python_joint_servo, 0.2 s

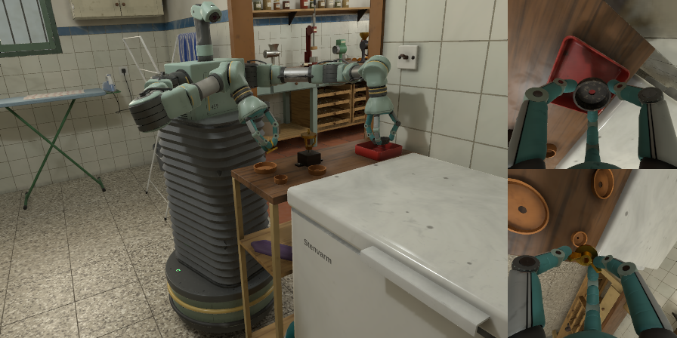R joints 86 43 -72 132 105 -119 142, 495 -162 123, 55 7 -83, 80 -34 50, 26, tips 0 -43 146, 8 6 147, -8 6 147. L joints 89 31 -80 66 -136 113 41, 649 250 62, 12 1 -99, 72 69 10, 51, tips 0 34 146, 29 -17 146, -29 -16 146. Torso joints 266. Base. Camera 1209 -944 430, -67 66 -34, 72 69 -6
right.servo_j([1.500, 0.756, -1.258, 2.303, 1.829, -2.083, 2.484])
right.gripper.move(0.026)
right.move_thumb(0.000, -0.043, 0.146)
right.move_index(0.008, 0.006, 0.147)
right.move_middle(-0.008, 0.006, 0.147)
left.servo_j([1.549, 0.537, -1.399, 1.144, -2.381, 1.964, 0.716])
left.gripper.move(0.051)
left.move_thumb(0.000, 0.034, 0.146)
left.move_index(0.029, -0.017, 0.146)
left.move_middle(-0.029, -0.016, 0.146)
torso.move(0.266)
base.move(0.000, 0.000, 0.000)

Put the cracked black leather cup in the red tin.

right.servo_j([1.502, 0.757, -1.258, 2.305, 1.830, -2.083, 2.486])
right.gripper.move(0.010)
right.move_thumb(0.000, -0.036, 0.145)
right.move_index(-0.007, 0.002, 0.139)
right.move_middle(0.008, 0.001, 0.139)
left.servo_j([1.557, 0.446, -1.456, 0.920, -2.324, 2.020, 0.563])
left.gripper.move(0.037)
left.move_thumb(0.000, 0.025, 0.144)
left.move_index(0.019, -0.010, 0.143)
left.move_middle(-0.018, -0.008, 0.142)
